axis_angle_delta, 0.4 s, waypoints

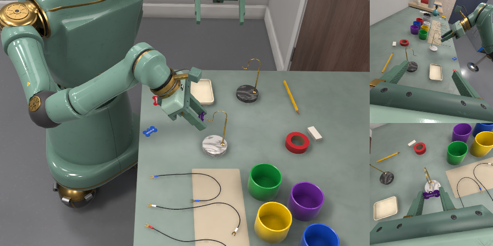R 701 -64 108, 45 45 -77, 72 -70 1, 37. L 503 187 181, 67 -58 -46, -65 -76 0, 110. Camera 1240 -631 919, -50 47 -73, 66 75 4

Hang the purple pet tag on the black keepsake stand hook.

right position: -2.0 0.4 1.2; gripper: 3.5
left position: 0.0 0.0 0.0
